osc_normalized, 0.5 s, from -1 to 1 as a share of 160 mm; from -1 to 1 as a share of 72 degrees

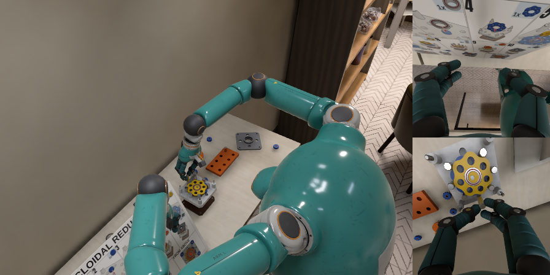R 460 34 135, 11 13 -99, 25 96 15, 1, tips 0 -9 146, 12 12 148, -12 5 146. L 313 322 219, -1 0 -100, 0 -100 0, 73, tips 0 46 146, 12 -44 147, -12 -45 147. Base. Camera -83 643 1082, 43 -59 -69, -82 -58 -2

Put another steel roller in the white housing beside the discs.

[-0.001, 0.002, -0.057, 0.000, 0.000, 0.000, 1.00, 0.000, 0.000, 0.000, 0.000, 0.000, 0.000, 0.000, 0.000, 0.000, 0.000, 0.000, 0.000, 0.000, 0.000, 0.000, -0.16, 0.000, 0.000, 0.000, 0.000, 0.000, 0.000, 0.000, 0.000, 0.000, 0.000, 0.000, 0.000]
